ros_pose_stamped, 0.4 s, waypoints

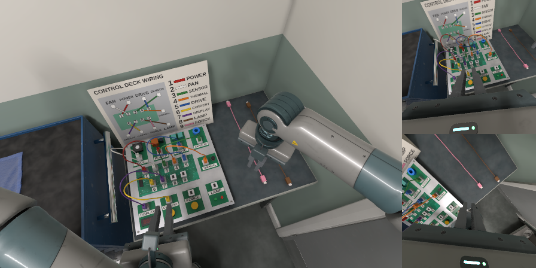R 559 -368 199, -3 3 -100, -61 -79 -1, 12. L 431 -102 238, 71 9 -70, 13 -99 -1, 19. Base. Camera 335 -225 805, 49 2 -87, -4 -100 -5
right_pose: {position: {x: 0.5592, y: -0.3682, z: 0.1990}, orientation: {x: -0.947, y: 0.322, z: 0.017, w: 0.009}}
right_gripper: {position: 0.0119}
left_pose: {position: {x: 0.4309, y: -0.1021, z: 0.2384}, orientation: {x: -0.921, y: -0.057, z: -0.385, w: 0.027}}
left_gripper: {position: 0.0187}
base: {forward: 0.0000, left: 0.0000, turn_left: 0.000}

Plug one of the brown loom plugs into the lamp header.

right_pose: {position: {x: 0.6301, y: -0.4368, z: 0.1865}, orientation: {x: -0.974, y: 0.196, z: -0.110, w: -0.024}}
right_gripper: {position: 0.0179}
left_pose: {position: {x: 0.4725, y: -0.1643, z: 0.2799}, orientation: {x: -0.921, y: 0.013, z: -0.388, w: -0.006}}
left_gripper: {position: 0.0217}
base: {forward: -0.0001, left: 0.0001, turn_left: 0.000}
